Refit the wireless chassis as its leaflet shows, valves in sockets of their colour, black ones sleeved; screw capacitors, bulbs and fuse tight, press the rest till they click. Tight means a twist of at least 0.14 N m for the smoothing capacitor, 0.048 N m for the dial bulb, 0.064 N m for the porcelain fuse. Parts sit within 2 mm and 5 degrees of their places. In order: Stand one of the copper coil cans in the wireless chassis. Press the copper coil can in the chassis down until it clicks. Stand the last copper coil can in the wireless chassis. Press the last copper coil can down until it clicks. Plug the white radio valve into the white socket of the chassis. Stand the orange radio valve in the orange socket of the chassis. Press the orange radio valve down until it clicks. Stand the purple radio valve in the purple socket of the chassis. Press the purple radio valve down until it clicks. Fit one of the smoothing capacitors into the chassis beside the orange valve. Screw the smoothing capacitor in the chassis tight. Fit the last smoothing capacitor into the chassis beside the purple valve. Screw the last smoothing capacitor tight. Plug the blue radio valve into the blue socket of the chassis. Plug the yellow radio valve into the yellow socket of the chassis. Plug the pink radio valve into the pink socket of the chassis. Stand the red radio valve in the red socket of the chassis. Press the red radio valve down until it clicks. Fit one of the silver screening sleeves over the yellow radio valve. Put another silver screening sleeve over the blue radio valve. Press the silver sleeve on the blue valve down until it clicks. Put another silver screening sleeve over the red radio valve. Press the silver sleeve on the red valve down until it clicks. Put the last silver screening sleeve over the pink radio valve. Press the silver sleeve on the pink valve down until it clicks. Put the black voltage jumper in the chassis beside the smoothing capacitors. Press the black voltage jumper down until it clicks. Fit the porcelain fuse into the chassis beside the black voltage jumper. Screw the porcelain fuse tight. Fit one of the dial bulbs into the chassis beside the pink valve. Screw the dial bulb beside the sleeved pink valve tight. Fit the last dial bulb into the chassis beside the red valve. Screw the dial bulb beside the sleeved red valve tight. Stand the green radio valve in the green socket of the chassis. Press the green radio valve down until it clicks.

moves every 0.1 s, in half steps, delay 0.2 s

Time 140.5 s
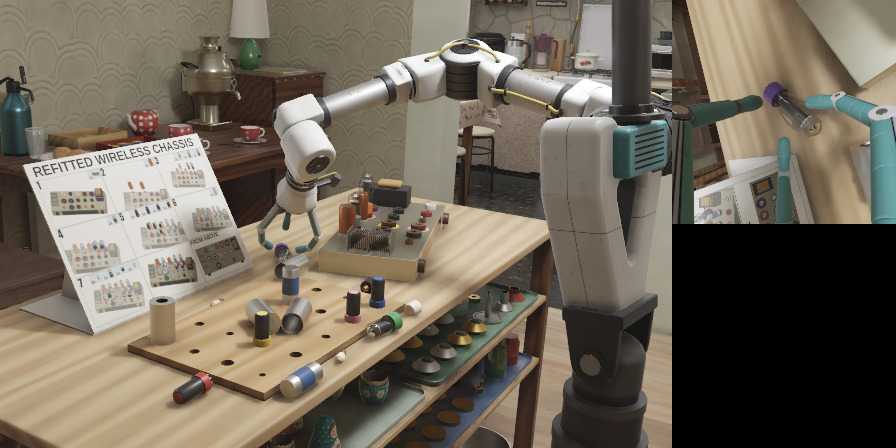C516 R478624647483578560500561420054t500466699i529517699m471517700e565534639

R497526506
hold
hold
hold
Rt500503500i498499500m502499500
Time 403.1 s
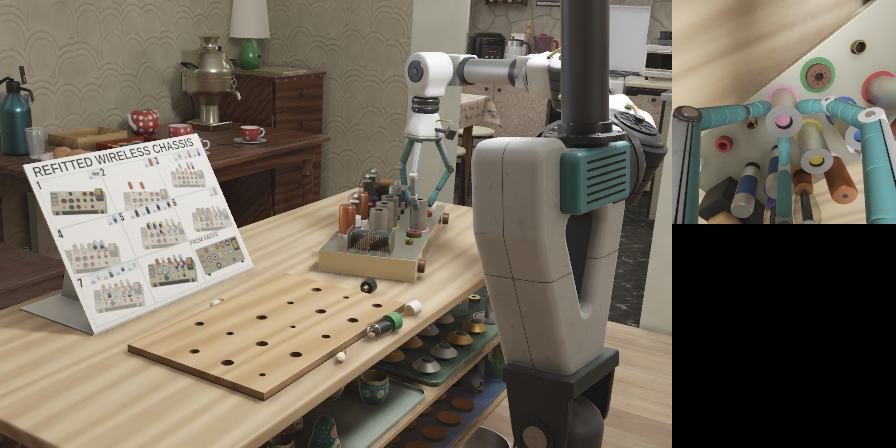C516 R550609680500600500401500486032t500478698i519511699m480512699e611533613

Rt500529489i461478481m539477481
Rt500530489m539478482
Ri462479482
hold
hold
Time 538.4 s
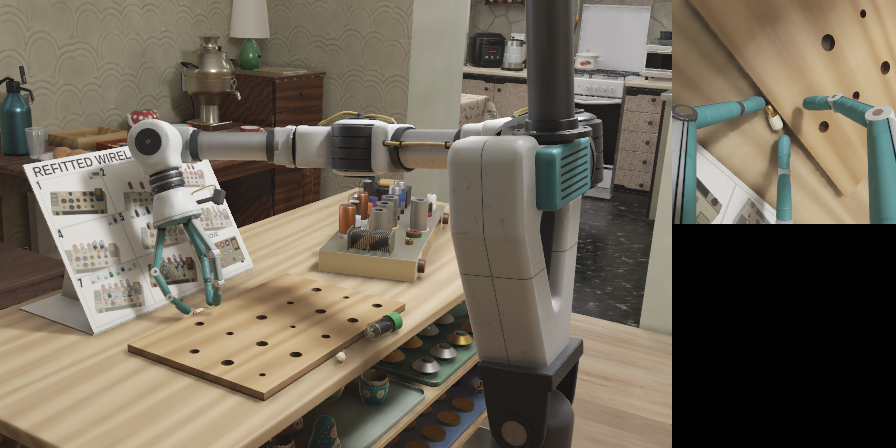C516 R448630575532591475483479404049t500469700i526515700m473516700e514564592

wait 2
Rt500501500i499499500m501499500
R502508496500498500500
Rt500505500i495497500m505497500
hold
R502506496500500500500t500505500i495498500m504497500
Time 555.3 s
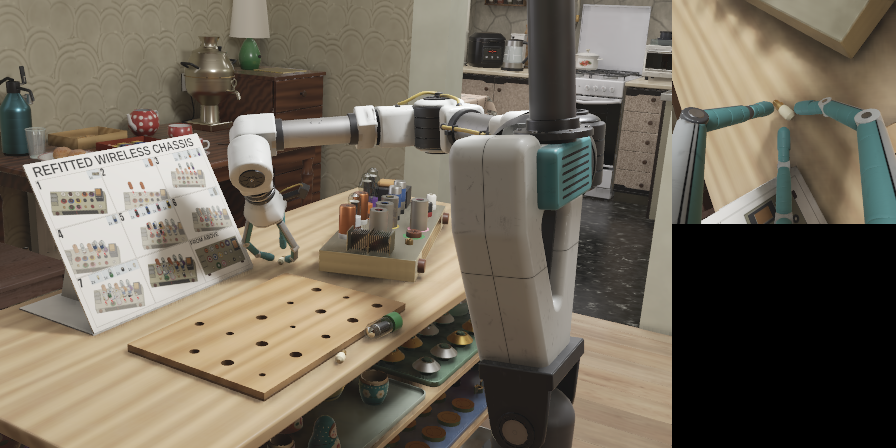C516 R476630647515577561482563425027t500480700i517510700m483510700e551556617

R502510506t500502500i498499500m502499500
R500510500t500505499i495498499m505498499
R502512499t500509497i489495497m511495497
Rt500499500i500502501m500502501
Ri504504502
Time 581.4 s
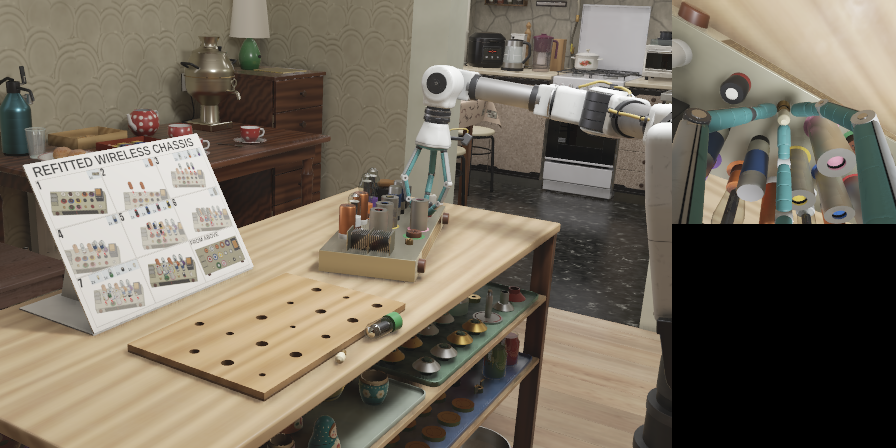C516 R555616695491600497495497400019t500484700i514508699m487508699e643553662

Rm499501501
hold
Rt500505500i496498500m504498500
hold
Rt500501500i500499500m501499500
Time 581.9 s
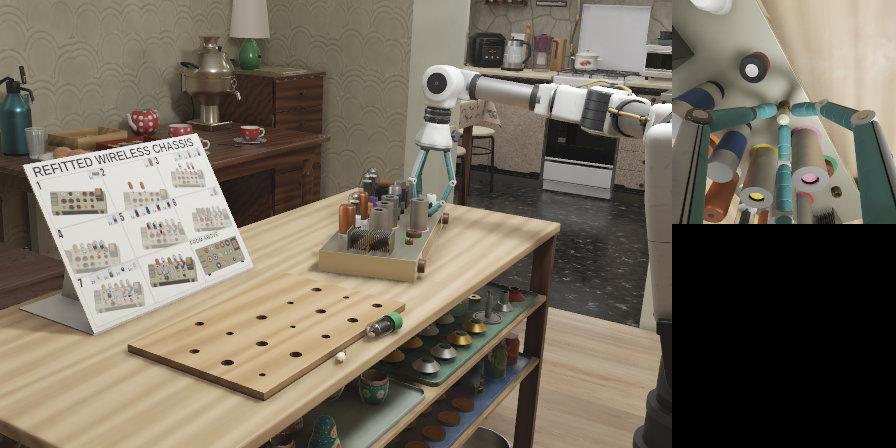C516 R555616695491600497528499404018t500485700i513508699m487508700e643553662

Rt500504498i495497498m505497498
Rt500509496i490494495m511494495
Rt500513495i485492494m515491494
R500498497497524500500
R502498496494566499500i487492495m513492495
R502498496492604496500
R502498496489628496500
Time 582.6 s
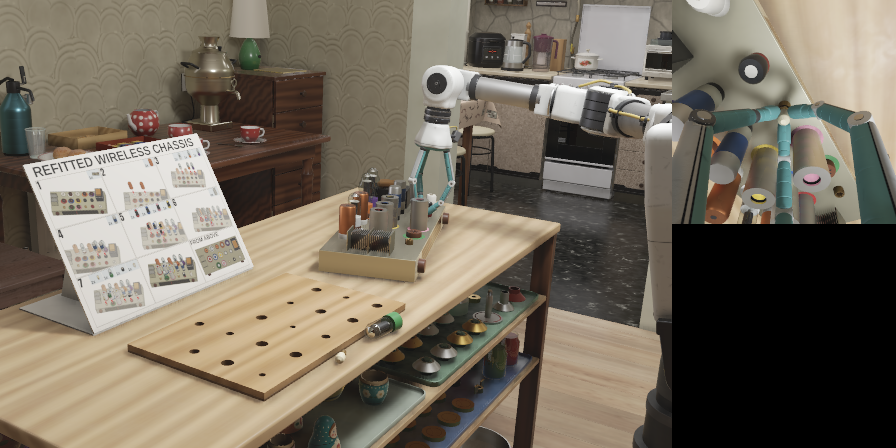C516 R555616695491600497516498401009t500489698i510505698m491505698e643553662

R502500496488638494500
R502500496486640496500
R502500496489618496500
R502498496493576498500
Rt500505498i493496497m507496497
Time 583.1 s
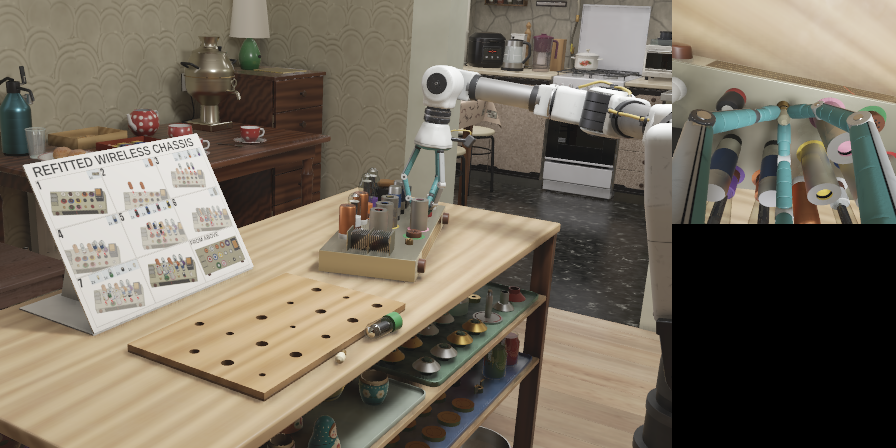C516 R555616695491600497432492427009t500489698i509505698m491505699e643553662

Rt500499500i500499500m500499500
Rt500499500i501500500m499500500
Rt500499500i501501500m499501500
R500500497t500499500i501501500m499501500
Ri501501500
R500500497503476500500
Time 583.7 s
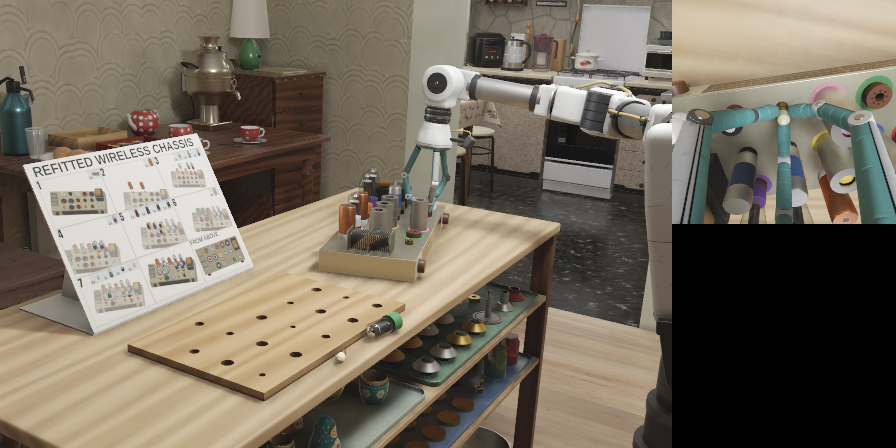C516 R555616695491600497422491439013t500487699i511506699m488507699e643553662

R500500497507434502500i501501500m499500500e497492500
R500500497510396503500
R500500497511372504500t500499500i501501500m499501500
R500500497512362506500
R502500496512360506500i501500500
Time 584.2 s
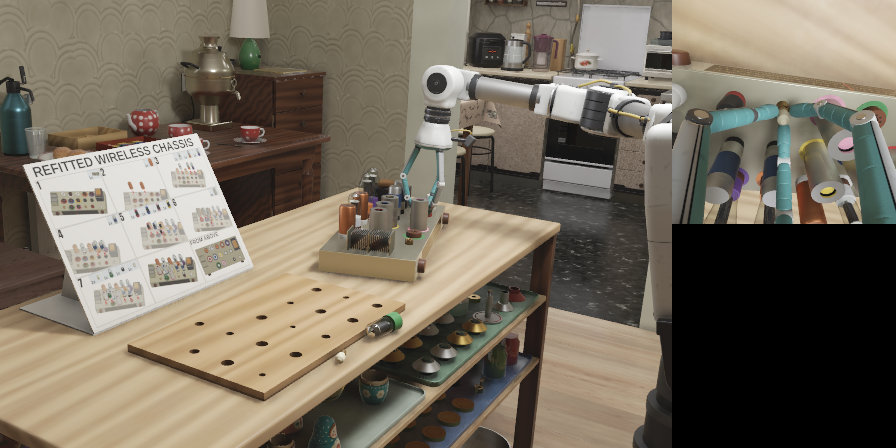C516 R555616695491600497457493410015t500486699i512507699m487507699e643552662

R503500498511382504500t500499500m499500500
R502500496507424502500t500499501i501500501
R500500497t500499501m499500500
R500500497503488500500i501501500
Rt500504500i496498500m504498500
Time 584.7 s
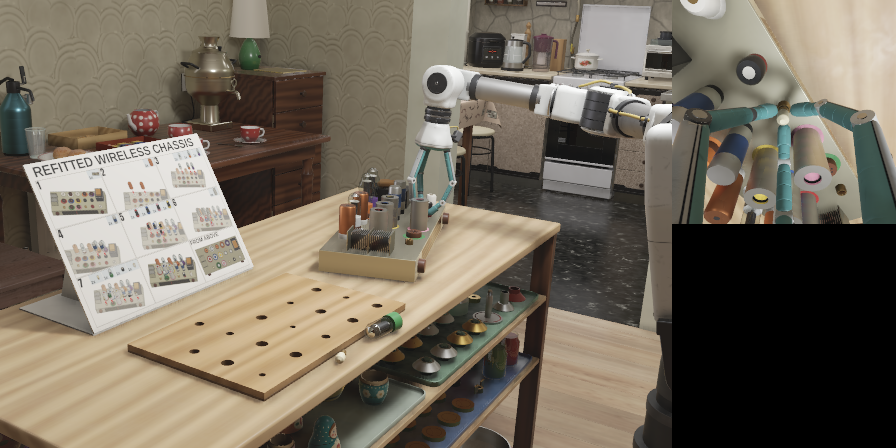C516 R555616695491600496526499404018t500484699i514508700m487508699e643553662

Rt500503499i495497499m504498499
Rt500507498i490494497m509495497
Rt500501500i499500500m499500500
Rt500504499i495497498m505497499
Rt500509497i489494496m510494496
Rt500512496i485491494m515491494
hold
R500500497497524500500t500507498i491494496m509495497
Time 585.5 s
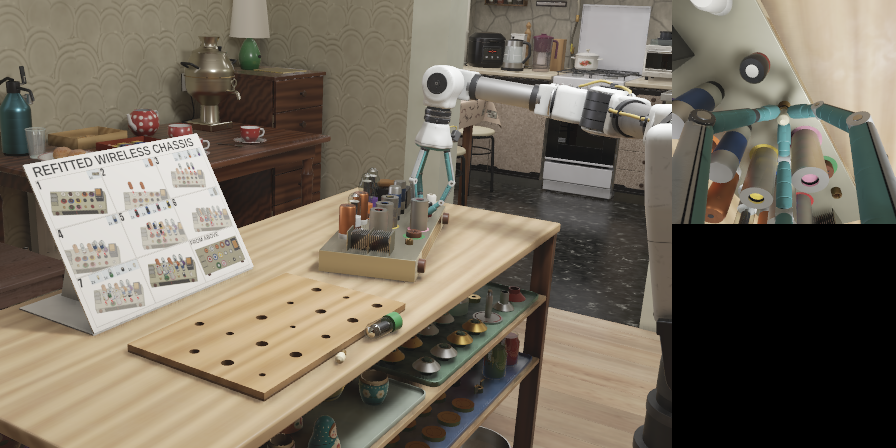C516 R555616695491600497528500404009t500489699i509506699m491506699e643553662

R500500497494566499500
R500500497490604497500
R500500497489628496500m508494496
R500500497488638494500i489494495m509493496
R502500496488640494500t500509497i487493495m510492495e494494499
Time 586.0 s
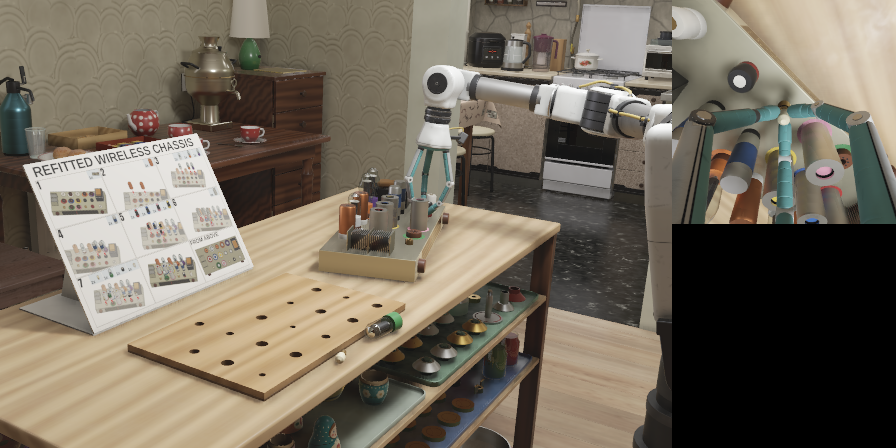C516 R555616695491600497482495402009t500489699i510505699m491506699e643553662

R502500496489618496500t500510496i486493494m512491495
R502500496493576498500t500511496i485492494m512491494
Rt500505498i493496497m506495497
Rt500500501i501500500m501500500
Rt500499500m499501500
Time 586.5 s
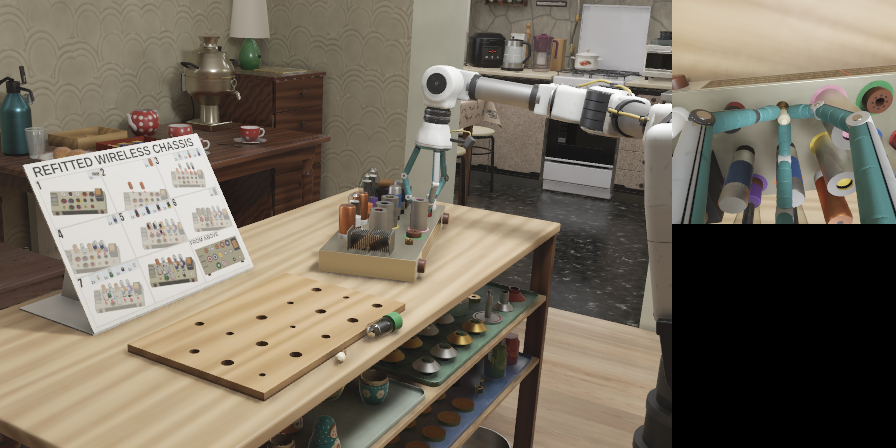C516 R555616695491600497422491438009t500489698i509505699m491506699e643553662

Rt500498500i502501500m499501500
Rt500498500i502501500m499501500
hold
R500500497503476500500m499500500
R500500497507436502500
R500500497511396504500
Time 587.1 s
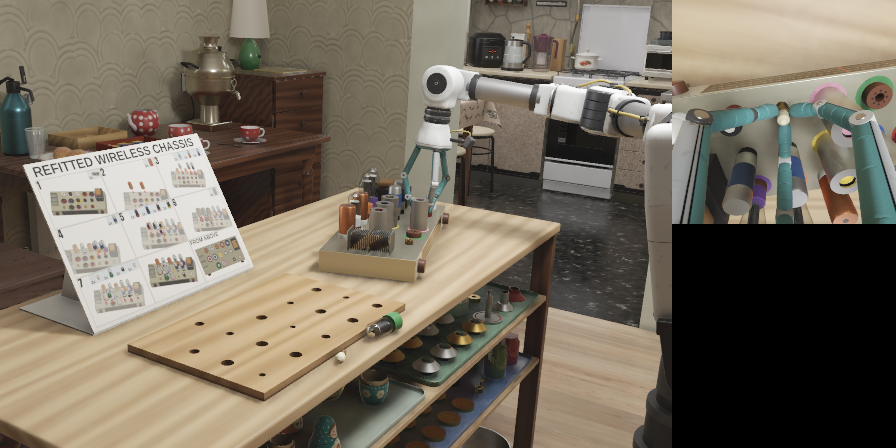C516 R555616695491600497422491438015t500486699i512507699m489508699e643553662

R500500497512372506500t500499500i501501500m499501500
R502500499512362506500m498501500
R500500497512360503500t500499500i501501500
R500500497510382503500
R502500496507424502500
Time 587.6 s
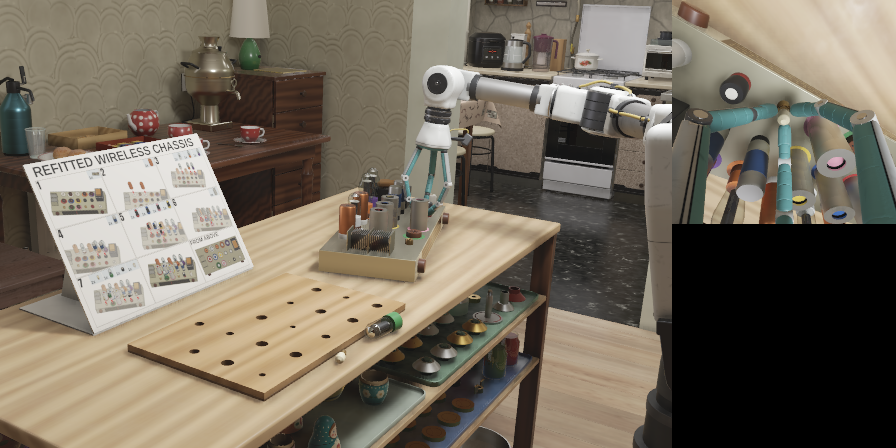C516 R555616695491600497494496400018t500485699i513508699m487508699e643553662

hold
hold
R500500497t500504500i496498500m503498500
hold
Rt500504500
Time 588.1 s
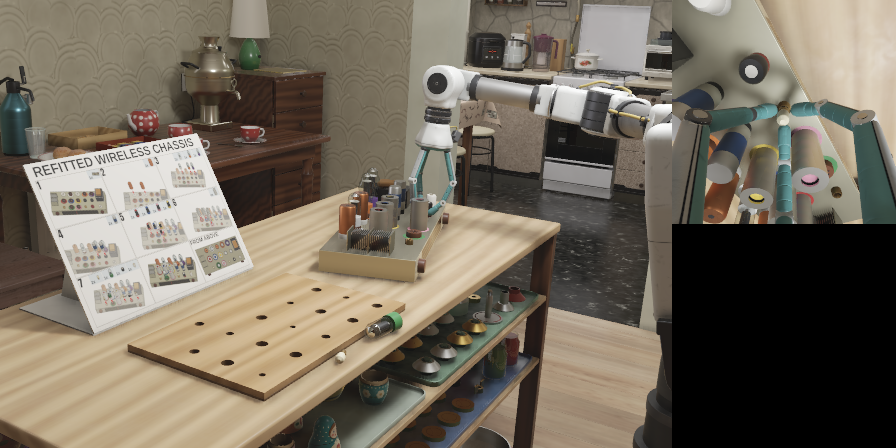C516 R555616695491600497527499404017t500485699i513507699m487508699e644553662

Rt500501499i498499499
Rt500505498i493496497m506496498
Rt500504498i494496497m505497498
R500500497499522498500t500504499m505497498
R500498497496564498500t500505498i493496497m506496497
R500498497492604496500t500507498i491495497m507495497
R502500496489628496500e497494500
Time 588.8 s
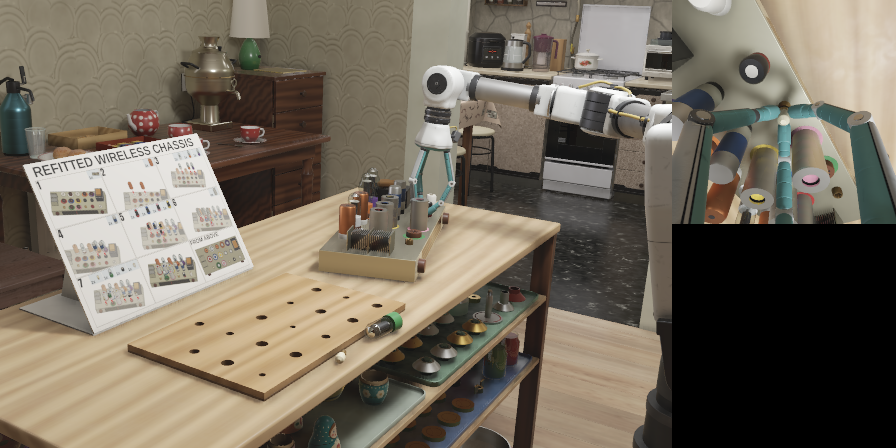C516 R555616695491600497522499402010t500488699i510505699m490506699e643553662

R502500496488638497500i490495496m507495497
R502498496488640497500t500508497i489494495m509494496
R500498497489618496500t500509497i487494495m511493495
R500498497493576498500t500510497i487493495m512492495
Rt500505499i493497498m506496498
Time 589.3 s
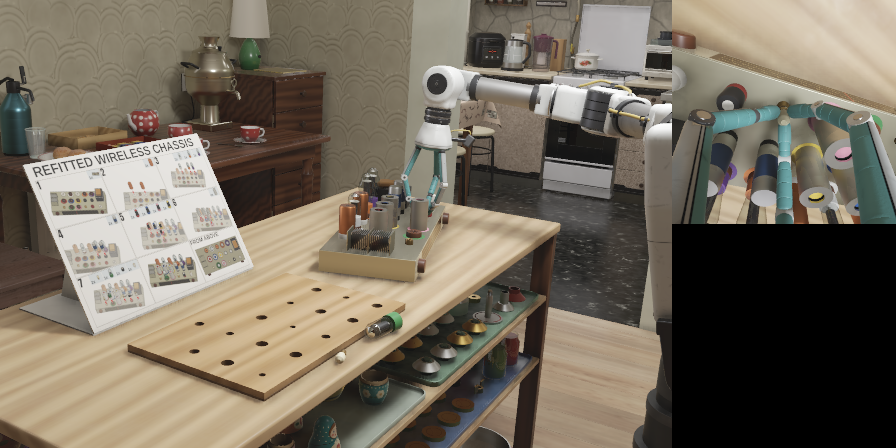C516 R555616695491600497439492421009t500489698i509505698m491506698e644553662

Rt500499500i499500500m499500500
R502500496500504500500t500499500i501501500
Rt500498500m498501500
Ri501501500
R500500497i501500500
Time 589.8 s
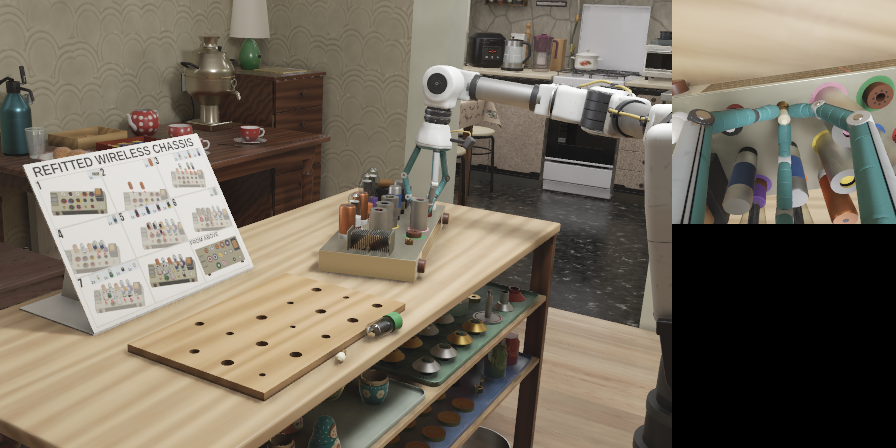C516 R555616695491600497422491438012t500487699i511506699m489507699e644553662

R500500497503476500500
R500500497507434502500t500499500i502501500m499500500
R500500497510394503500m498500500
R502500496511372504500t500499500i501502500
R500500497511362504500t500499501m499501501
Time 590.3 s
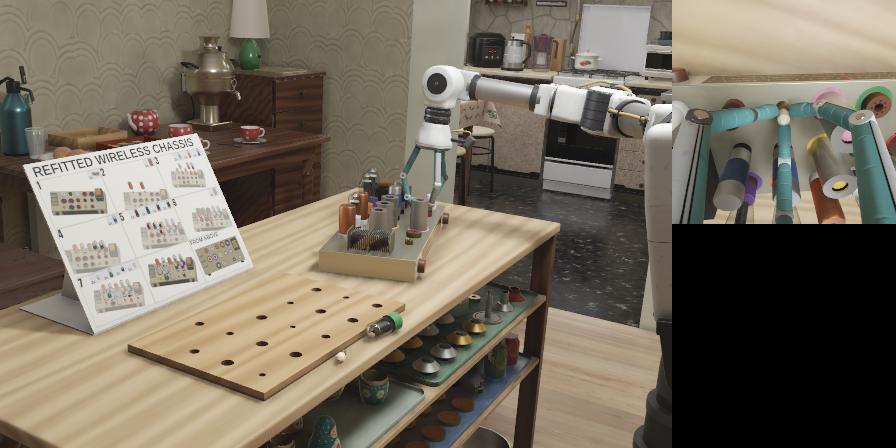C516 R555616695491600497435492425015t500486699i513506699m488507699e643553662

R500500497514360504500t500499501i501501501
R500500497511382504500i501500500
R502500496507424502500
hold
hold
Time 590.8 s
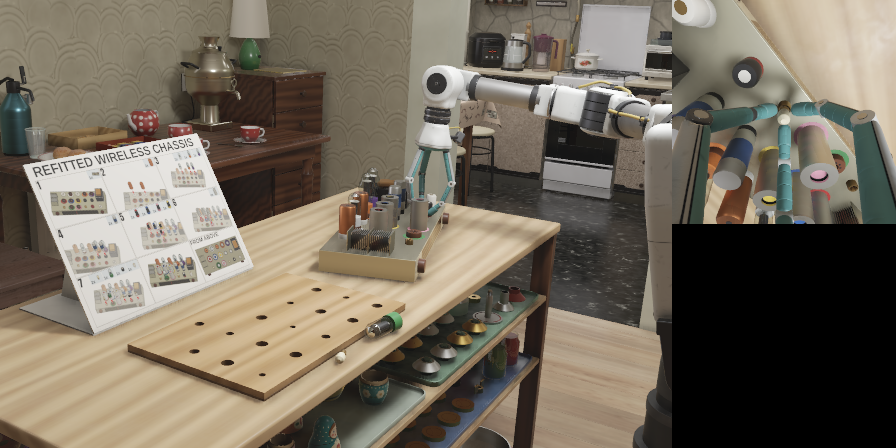C516 R555616695491600497523499403019t500484700i514508699m487508700e643553662

R500500497t500505500i496498500m504497500
hold
hold
Rt500503498i498499499m504498498
R502500496500524500500t500502499i498499500m501499499
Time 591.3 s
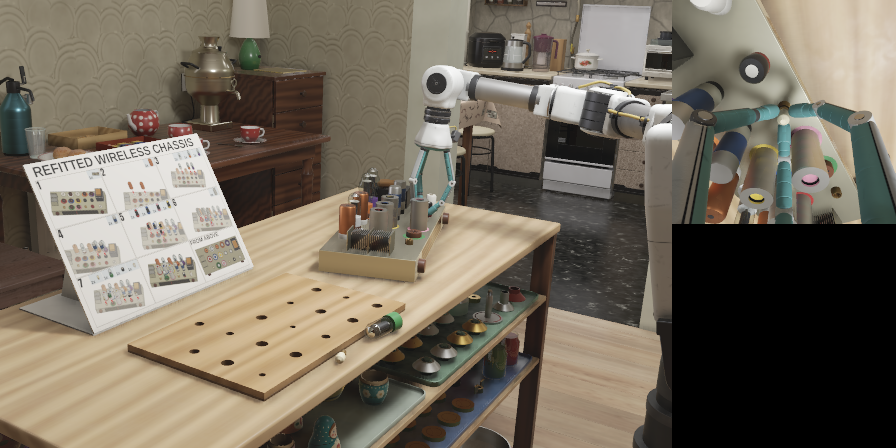C516 R555616695491600497528499404012t500488700i511506699m490506700e643553662

R502500496496566498500e497494500
R502500496492604496500t500504499i496498499m505497499
R500500497489628496500t500509497i490495496m511493496
R500500497488638497500t500513495i485492493m516490493
R500500497488640497500i486492494
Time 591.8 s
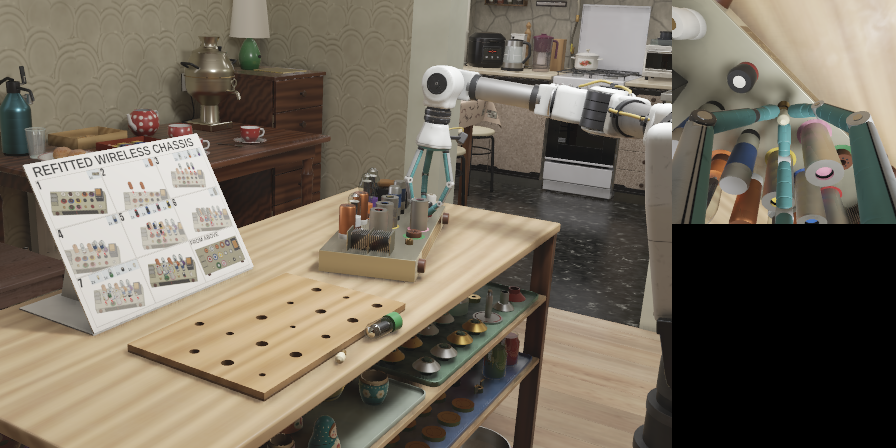C516 R555616695491600497482496402010t500488699i510505699m491506699e643553662

R502500496490618497500
R502498496493576498500i486492494
Rm514490494
hold
hold
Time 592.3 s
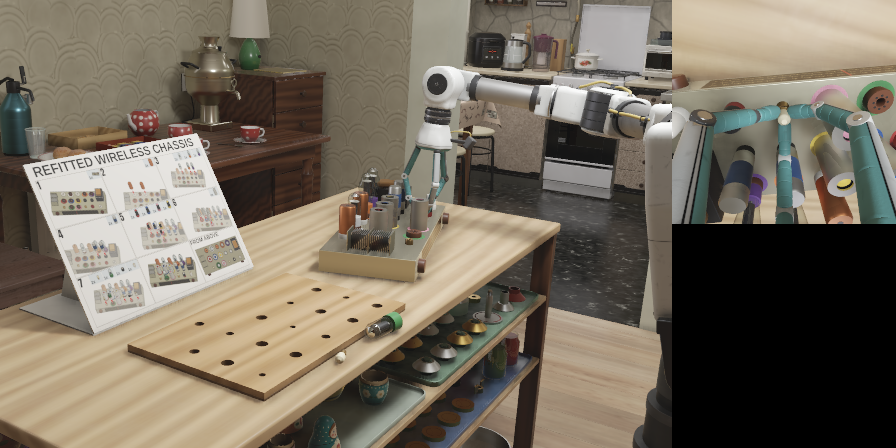C516 R555616695491600497422491437009t500489699i509505699m491506699e644553662

hold
Rt500509497i489494495m511492495
Rt500503499i496498499m504497499
Rt500499500i501500500m499500500
Rt500499500i501501500m499501500
Rt500498500i502501500m499501500
R500500497t500498500i502501500m499501500
hold
Rt500500499
R500502497502494499500t500499500i501501500m498501500
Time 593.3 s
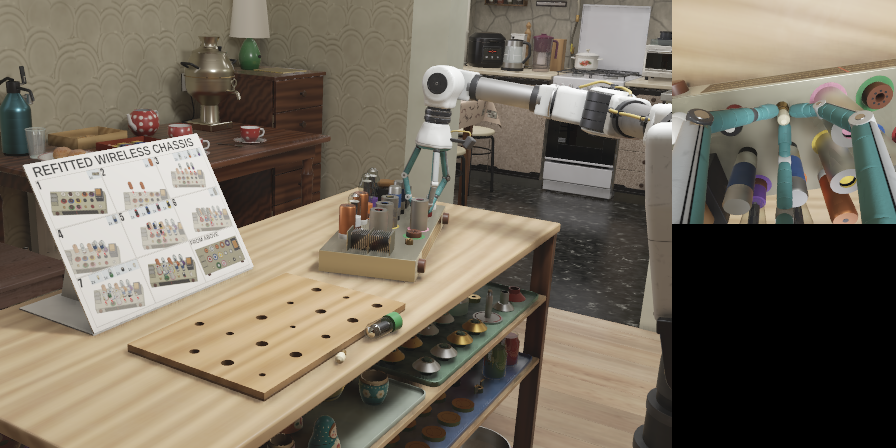C516 R555616695491600497422491438015t500485699i512507699m489508700e643553662

R500500497504456502500i501501500
R500500497507414502500i501501500m498500500
R500500497511380504500
R502500496512366503500i501500500e497494500
R502500496514360504500
R500498497512366506500
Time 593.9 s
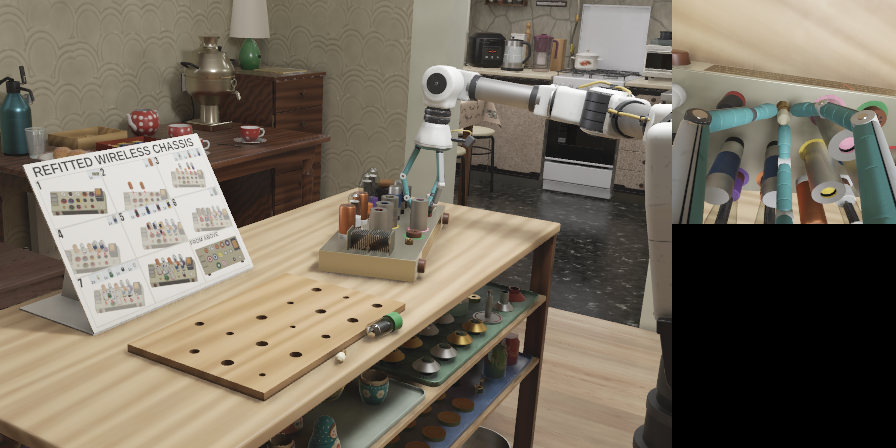C516 R555616695491600497457493410018t500485699i513508699m486508700e643553662

R502500499508402504500
hold
hold
Rt500501501i498499500m503498500
Rt500504501i496498500m504498500
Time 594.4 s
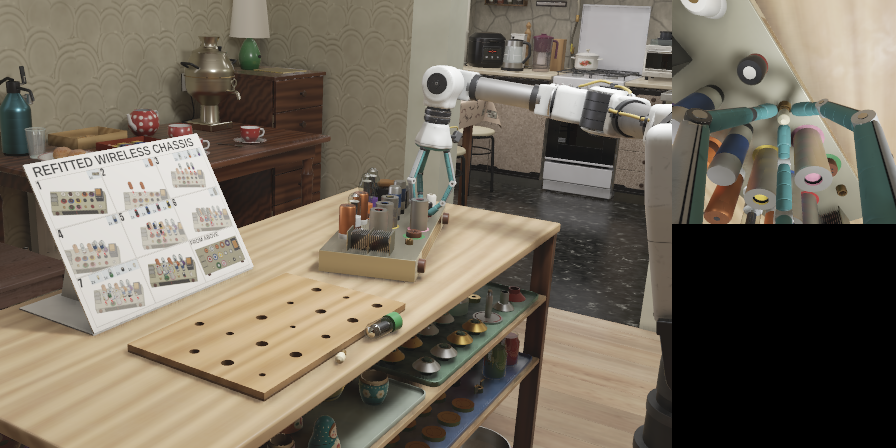C516 R555616695491600497525499403019t500485699i514508699m486508700e643553662

hold
Rt500503499i496498499m505497498
Rt500508497i491495497m510494496
Rt500511496i486492495m515491494
R502500496500506500500t500511496i486492494
R502498496497542500500t500511496i486492494m515491494
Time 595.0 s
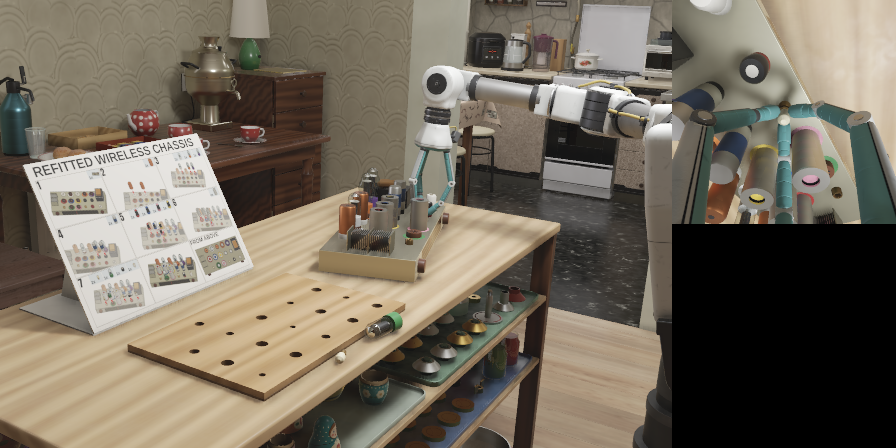C516 R555616695491600497527499404010t500489699i510506699m491505699e643553662

R502500496493586498500m514492494
R500500497489620496500
R500500497488634494500
R500500497488640494500
R502498496489634496500
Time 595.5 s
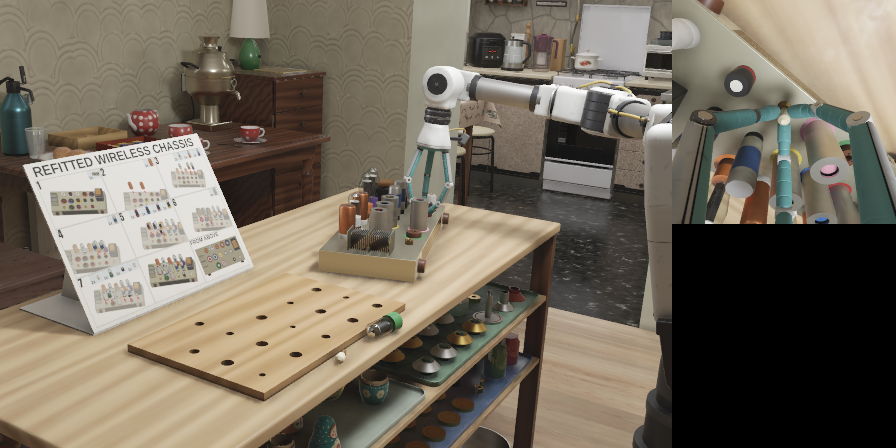C516 R555616695491600497473494404009t500489699i510505699m491505699e643553662

R502498496493598498500e497494500
R502498496496556498500t500508497i489494495m511493495
Rt500503499i496498499m504498499
Rt500499500i501500500m499500500
Rt500499500i501501500m499500500
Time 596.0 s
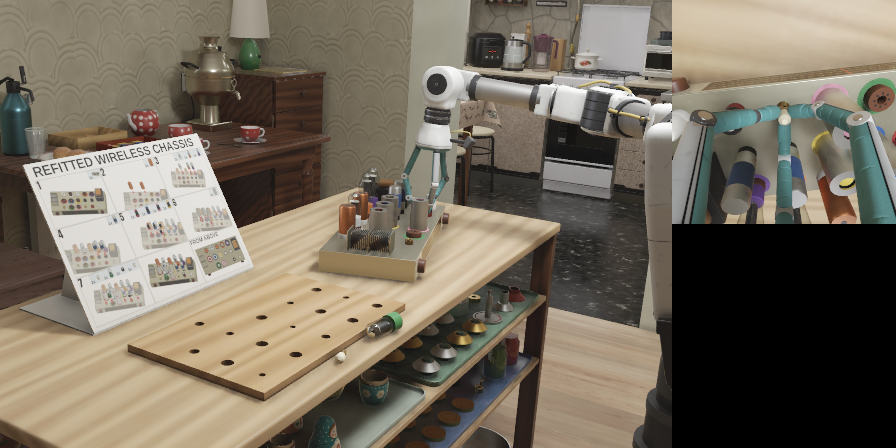C516 R555616695491600497422492438009t500489699i510505699m491506699e643553662

Rt500498500i502501500m499501500
Rt500498500i502501500m498501500
Rt500498500
Rt500499500
R500500497501492502500t500499500i501501500m498501500
R500500497504456502500
R500500497507414502500t500499500
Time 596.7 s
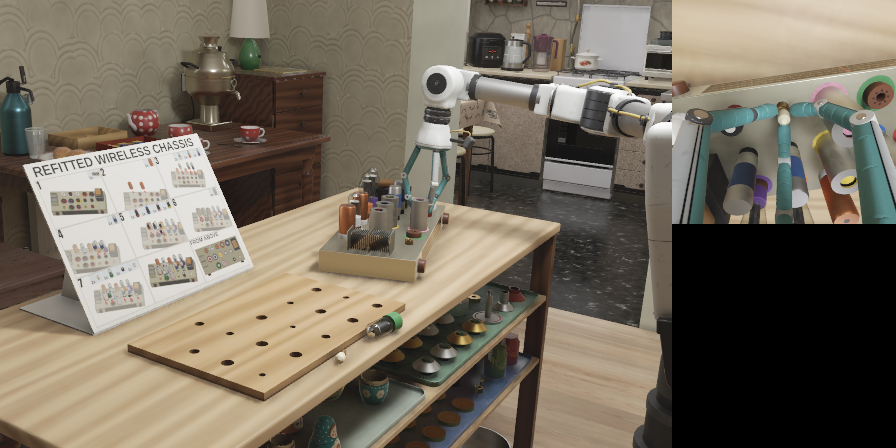C516 R555616695491600497422492438017t500485699i513507699m487508700e643553662

R500500497511380504500
R500502497511366504500
R502502496512360506500
R502500496511366504500
R502500496510402503500
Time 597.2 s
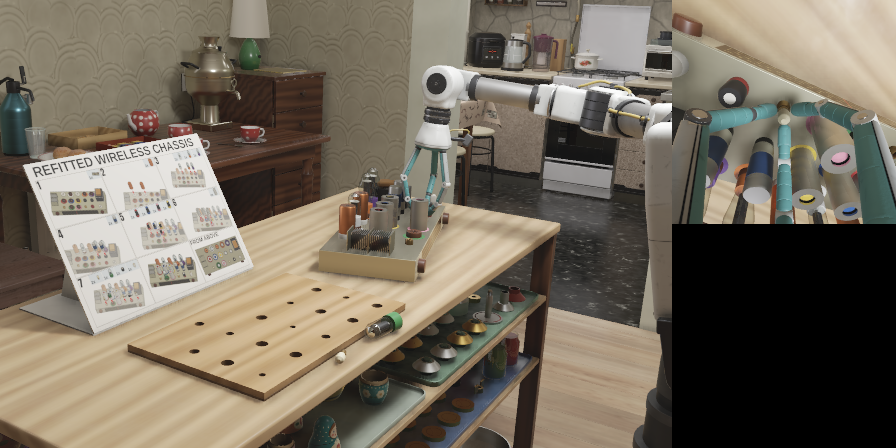C516 R555616695491600497485495401019t500484699i514508699m486508700e643553662

hold
R500500497503478500500
Rt500502501i498499500m503498500
Rt500504501i496498500m504497500
Rt500504500
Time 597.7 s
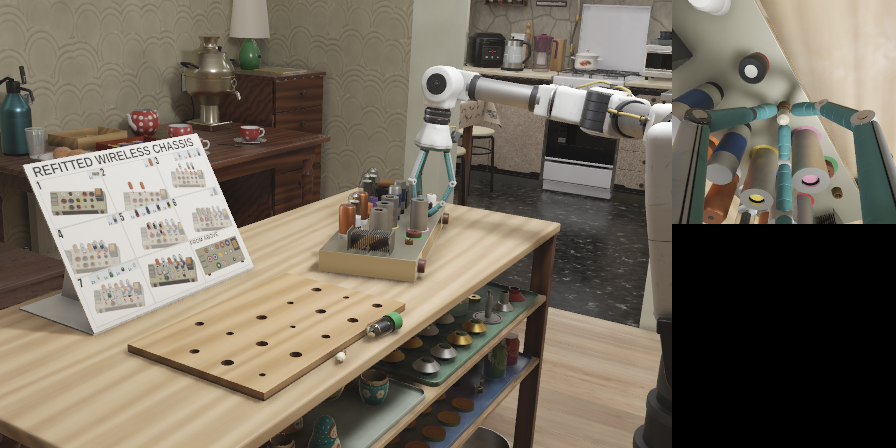C516 R555616695492600497528499404018t500485699i513508699m487508700e643553662

Rt500504498i495497498m506497498
R500500497500508500500t500502500i498499500m501499500
R500500497497544500500t500502500
R502500496493586498500t500504499i496497499m505497498
R502500496490620497500t500508496i489494495m511493495e498494501
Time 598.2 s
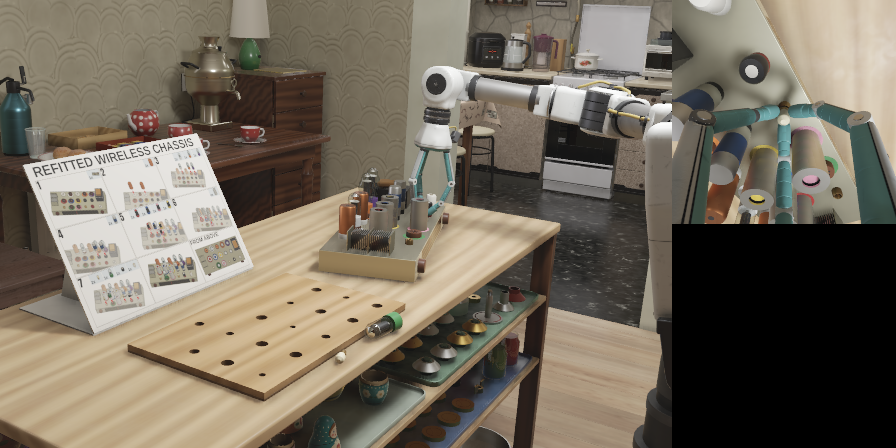C516 R555616695492600497522499403012t500488700i511506700m490506700e643553662

R502500496489634496500t500507497i490495496m510494496
R500498497489640496500t500506498i491497497m508495497
R500498497489634496500t500510497i487494495m513493495
R502498496490598497500t500512496i485493494m515491494
R502498496494556499500t500509497i488494495m511493495
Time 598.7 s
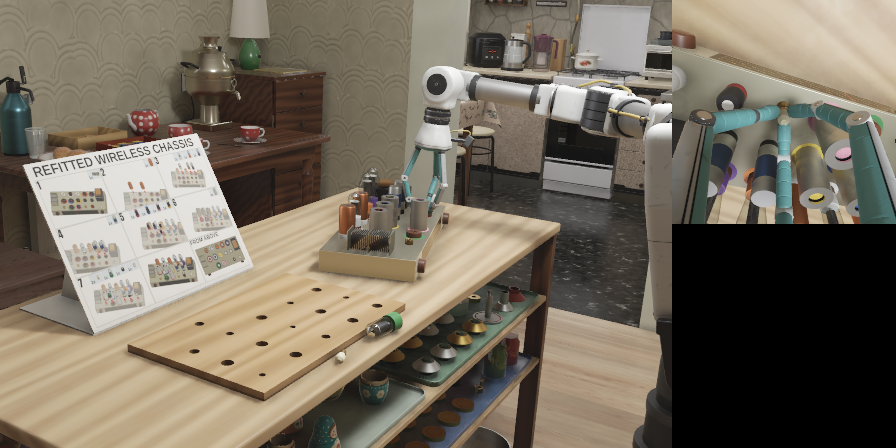C516 R555616695491600497439493421009t500489699i510505699m491505699e643553662

Rt500502499i496498499m503498499
Rt500499500i501500500m499500500
Rt500498500i501501500m499501500
Rt500498500i502501500m498501500
R500500497t500498500i502502500m498501500
